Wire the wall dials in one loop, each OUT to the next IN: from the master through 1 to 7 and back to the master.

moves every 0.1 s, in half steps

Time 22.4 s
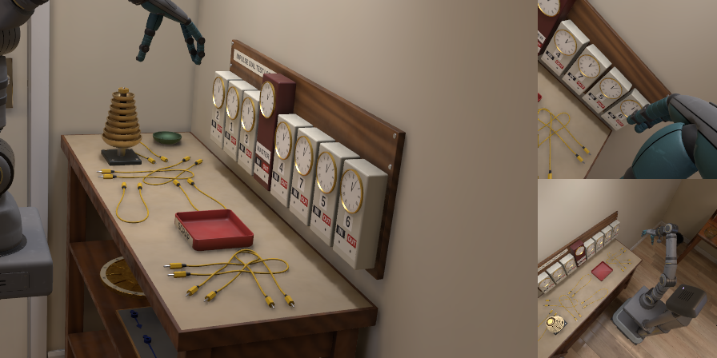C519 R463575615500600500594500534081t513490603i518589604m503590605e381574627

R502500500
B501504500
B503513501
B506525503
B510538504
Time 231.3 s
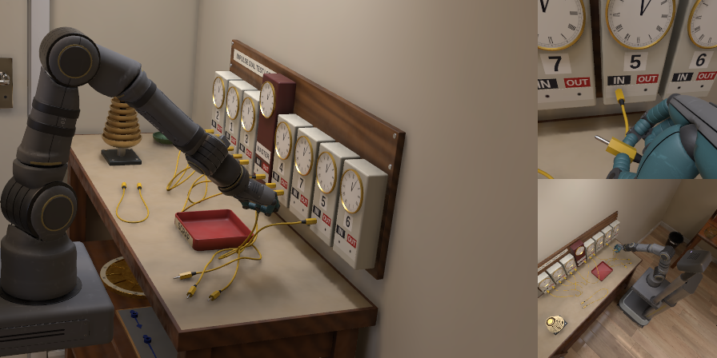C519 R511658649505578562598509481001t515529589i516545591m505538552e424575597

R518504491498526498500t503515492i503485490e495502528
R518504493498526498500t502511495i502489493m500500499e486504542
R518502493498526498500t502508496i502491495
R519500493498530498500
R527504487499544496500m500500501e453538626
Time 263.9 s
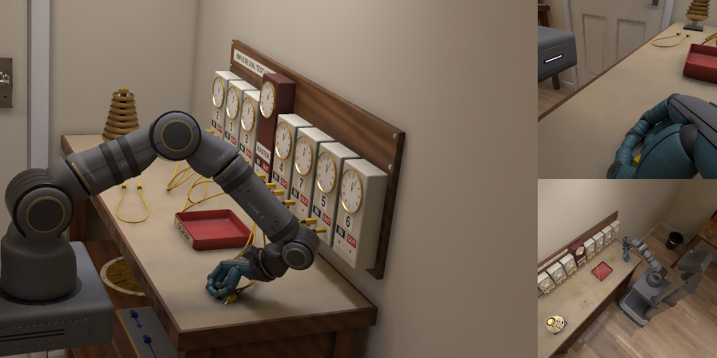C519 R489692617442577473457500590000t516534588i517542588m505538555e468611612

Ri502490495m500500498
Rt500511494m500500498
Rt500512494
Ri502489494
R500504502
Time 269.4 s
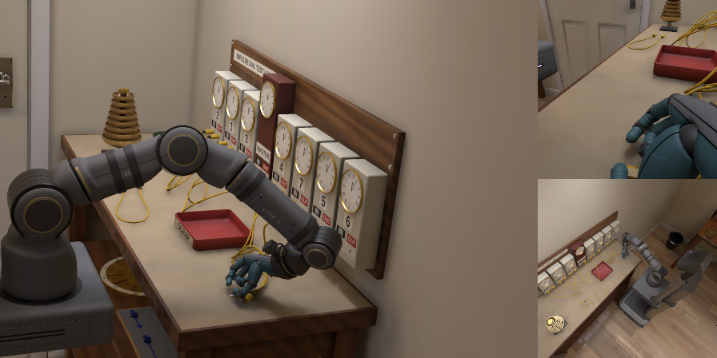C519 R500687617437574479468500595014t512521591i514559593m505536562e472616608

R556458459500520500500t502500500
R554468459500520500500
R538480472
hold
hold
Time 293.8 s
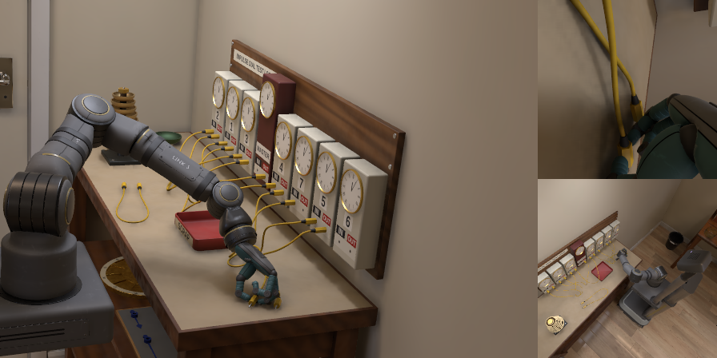C519 R510691611483581444595500470006t515526590i515553592m505537562e422619652

Rt500501500i501495500
Rt500502500i500495500
Rt500503500i500495500
Rt500502498i500496498
Rt501511494i502488493m500500498
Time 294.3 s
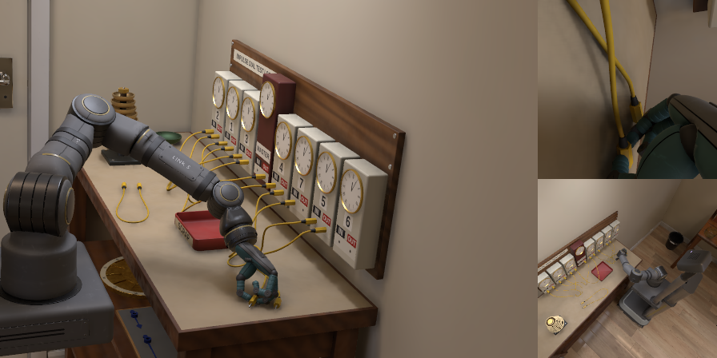C519 R511691611483581444595500470003t514527591i515549592m505537562e422619652

Rt502519488i504482486m500500497
Rt503521487i504481486
Rt503521487i504480486m500500497
Ri504480486
Rm500500497
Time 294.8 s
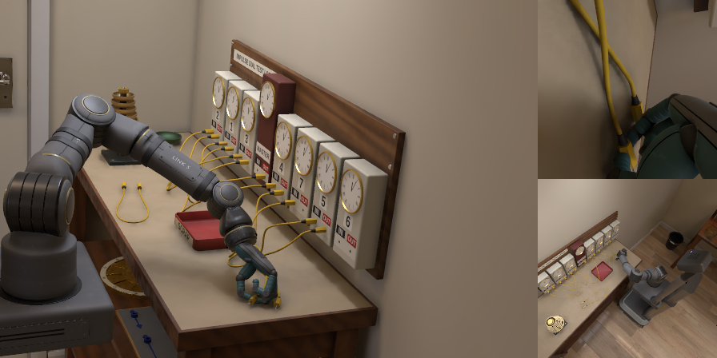C519 R510691611483581444595500470000t515529589i516548591m505537558e422619652

hold
R500500498
R500486498m500500498
R500472498502496502500
R504456499514476511500t502519488i504481486m500500498
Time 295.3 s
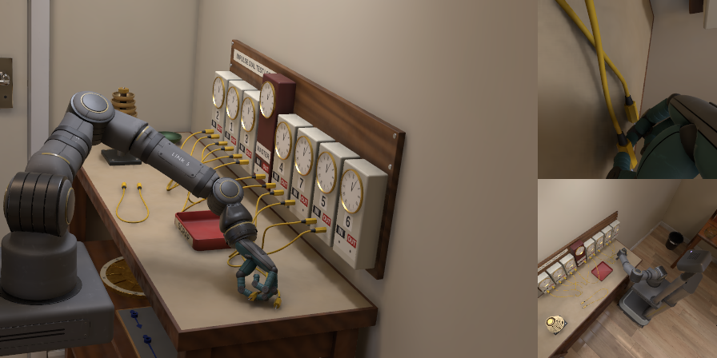C519 R510689611483581444596500470000t515530589i516548591m505537555e422617651

R506448499527454521500t502515491i503484489m500500498
R510448500535434533500t501511495i502488493m500500498
R514450502534422539500t501508496i502490494m500501498
R521454506529416542500
R527452507523414539500t501510495i502489493
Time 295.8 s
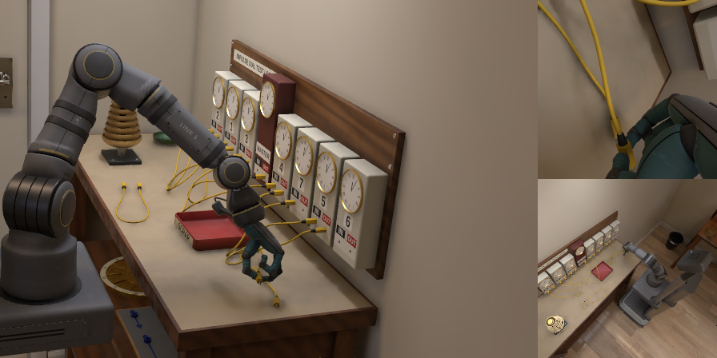C519 R513679612486588455593527524001t515529590i515547591m505538552e429588628

R533450506516414533500t501513493i503487492
R537454507509414528500t501515491i503485490m500500501
R541462507505414519500t502517490i504483488e542498449
R544470506502414511500t502519488i504482486e539506466
R544474504504414501500t503521486i505480484e534506470
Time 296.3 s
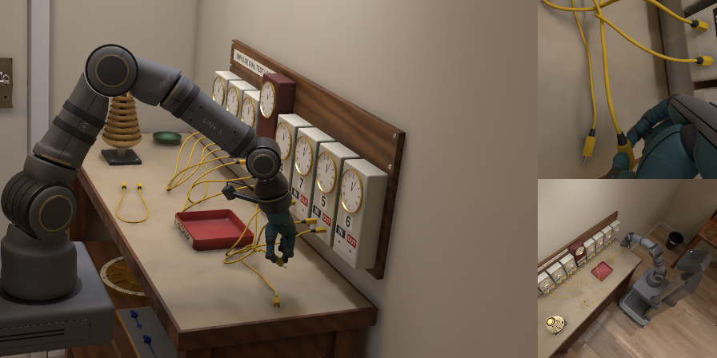C519 R522670614500589455555538575001t516529590i516547591m505538553e439582609

R544476502507414493500t502521486
R546480502513414484500t502520487
R548482503520414479500
R548486503531414475500
R551488501539414477500
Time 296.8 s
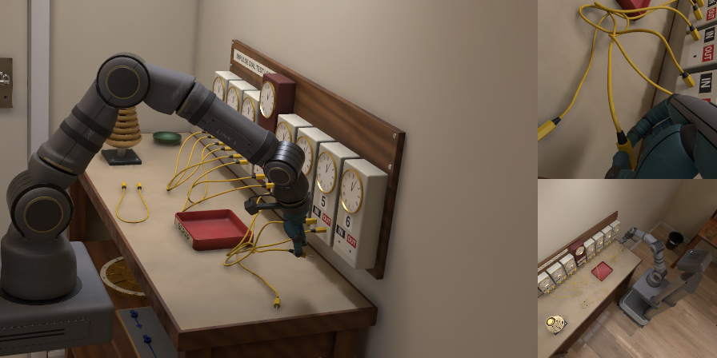C519 R532666616534592478502522597000t516530589i515547591m505538553e447584600

R553494501544416480500
R557496502546422484500
R558500502534444490500
R558500502
R540500503507490497500
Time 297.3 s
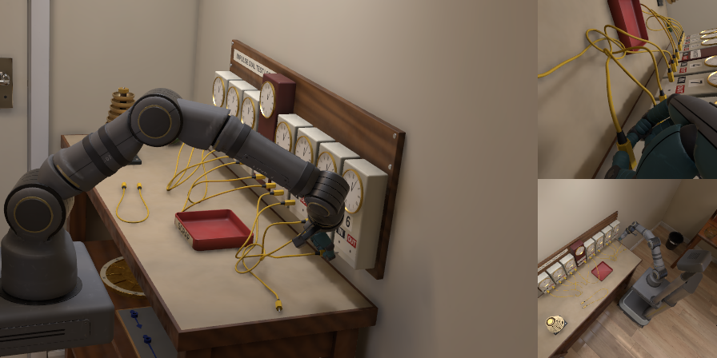C519 R545665618543589518461500592000t516530589i515547591m505538553e463596591

R522500504
R506500501
hold
hold
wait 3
R505500505
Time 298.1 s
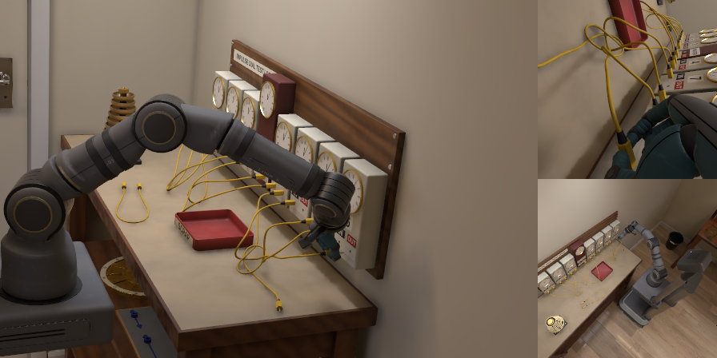C519 R546665618543588518461500592000t516530589i515547591m505538553e465599591

R510502510
R514502515
R514502515t500518488i504481485
R512500510t499514492i503484489m500500499
R511500506t499510495i503488492m500501498
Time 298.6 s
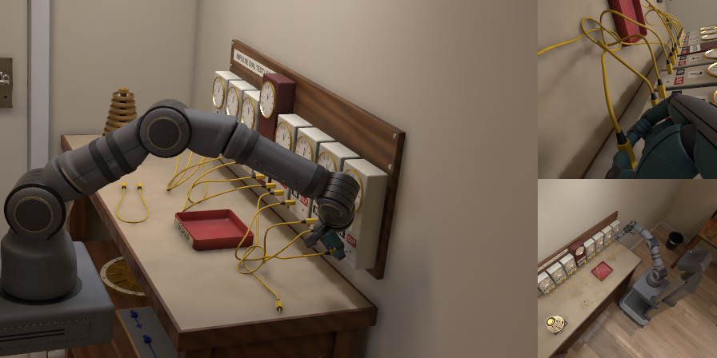C519 R549666621543588518461500592000t516530589i516547591m505538552e467601592

R509500504t499508497i502490494m500501499
R509500504t499508496
R510498500500496502500m500500501
R511498496499490504500
R509498494t499512494i502488492m500499501
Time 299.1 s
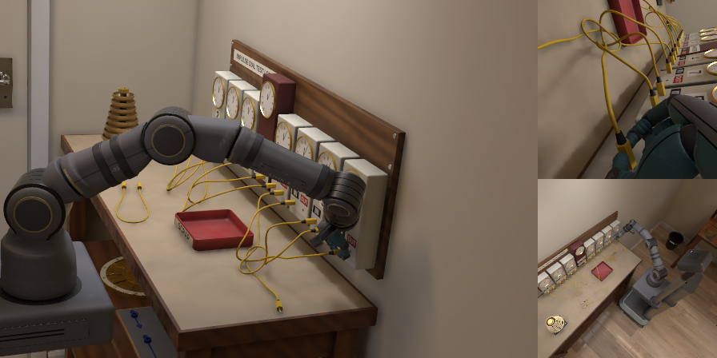C519 R551666621541589519458500591002t516529590i516547591m505538552e469604592

Rt500514493i503486490
Rt500516492i503484489
R502500500t501518490i503483487
Rt501520488i503481485
Ri504480484
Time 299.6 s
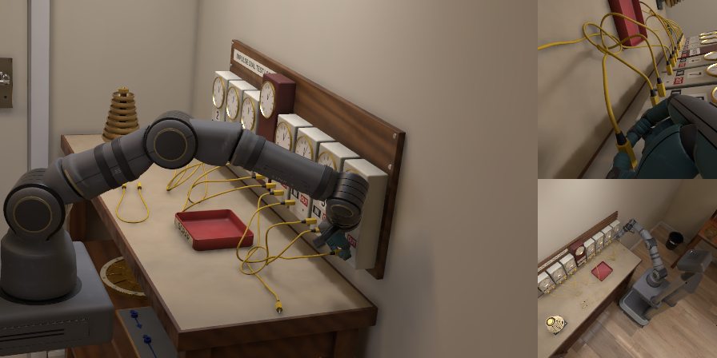C519 R551666620541589520457500590001t515529589i516547591m505538553e470606592

hold
R504500501500498500500
R506498501
R510498502500496500500
R514498502
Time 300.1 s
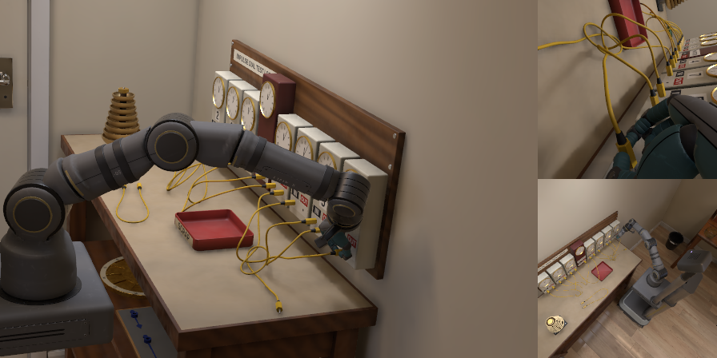C519 R552665621541589520456500590000t515529590i516547591m505538553e470607592

R516500503
R514500502
R516498503
R516498503
R518500503
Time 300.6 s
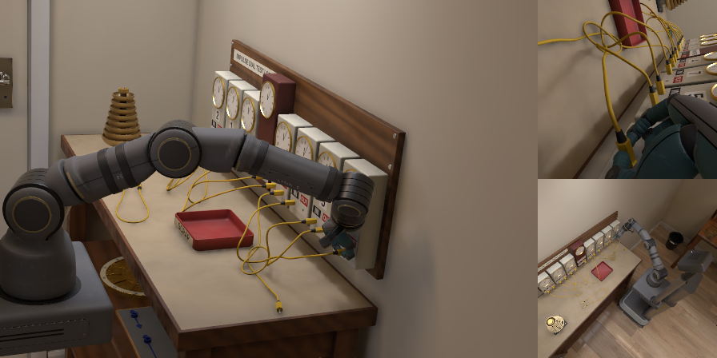C519 R553665621540589521455500589000t516530589i516547591m505538553e472610591

R520500504
R517500505t502520487
R514500502
hold
hold
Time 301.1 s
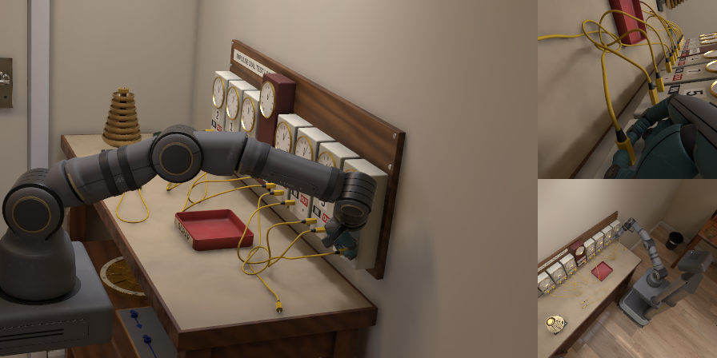C519 R554665621540589521455500589000t517530589i516548591m505538553e473612592

hold
R504500501t500512493i502486491
R498500498t500502499i500497499
R496500497t500499500i500501500
Rt500498500
Rt500498500i500502500
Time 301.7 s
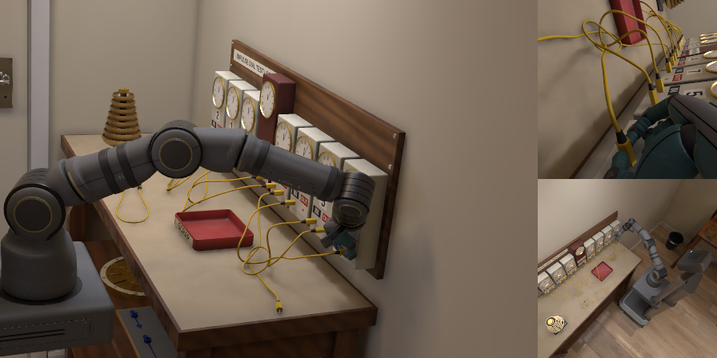C519 R554665621541589521455500590003t517528589i516549592m505538553e472610591

Rt500498500i500502500
Rt499493502i499507500m500499503
Rm500500505
Rt498497501m500500505
Rm500500505
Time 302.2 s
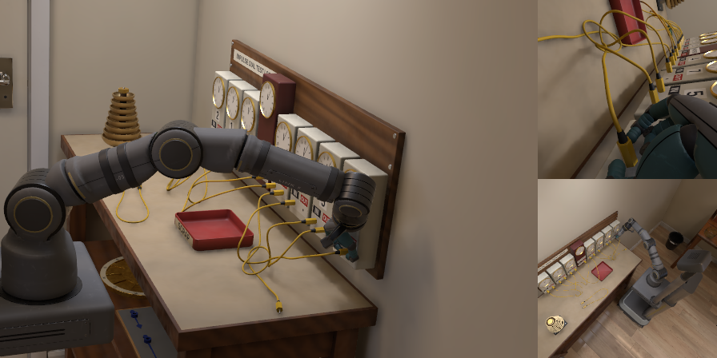C519 R554666621540589520455500590012t515522590i515556592m505537557e472610591

R498500500i499500500m500500504
Rm500499504
hold
hold
R489478494t500499501i500501500
R477458490496504499500
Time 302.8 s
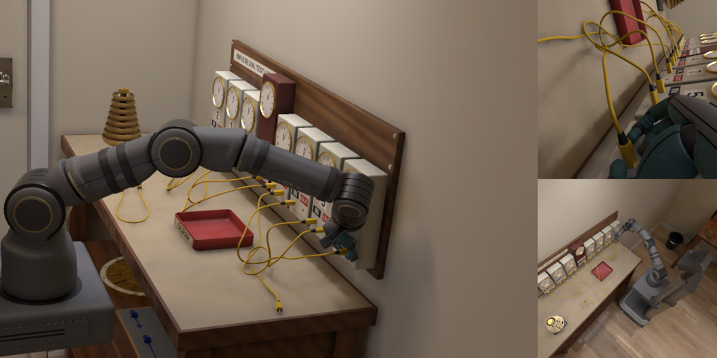C519 R553665621540589520456500590011t515523590i514556592m505536562e471609591

R468446486479528502500t500499500e446420529
R464452487460554509500
R462460487450574515500
R460470485450582519500
R458486484460584521500
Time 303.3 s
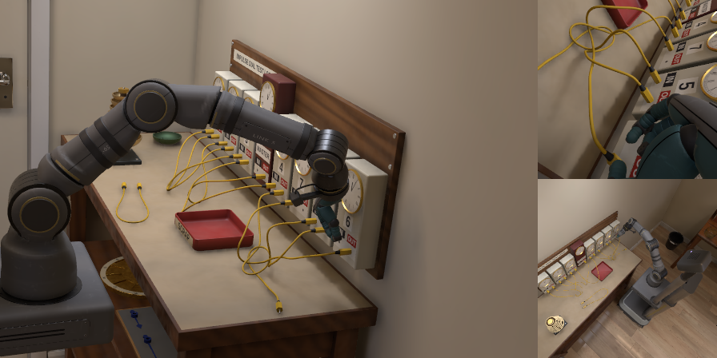C519 R545656617534592483490522597013t515522590i514557592m505536562e458593600

R458502486468584521500
R458518486478584518500
R460526487485584514500
R460532487495584505500
R459532489501584496500
